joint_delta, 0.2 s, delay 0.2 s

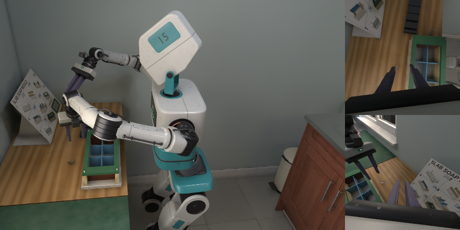R joints 92 71 -70 103 -74 62 -12, 552 -248 286, 54 54 -64, 71 -71 0, 18. L joints 112 11 -107 80 -62 67 -13, 502 -46 162, 5 -27 -96, -97 -25 2, 51. Torso joints 325. Base. Camera 291 1126 1004, -17 -84 -52, -98 16 7

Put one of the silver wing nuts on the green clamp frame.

R501500500501499500502500 L421346434275480585487500 B500500500
